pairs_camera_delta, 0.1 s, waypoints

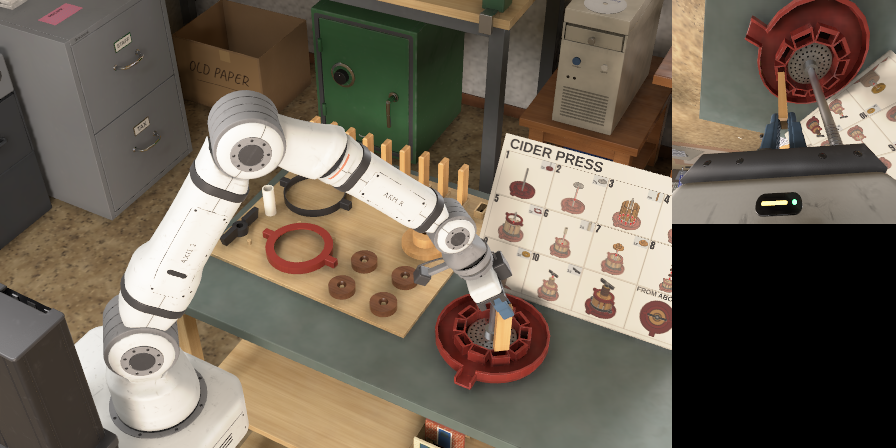R 288 143 1579, 50 63 60, -9 -65 76, 11. Base. Camera 1303, -5 -76 -65

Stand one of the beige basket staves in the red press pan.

position x=+0 y=+19 z=+18 rotation rx=-0.2 ry=-0.5 rz=-0.4 grip=-11 | base forward=+0 left=+0 turn_left=+0.0
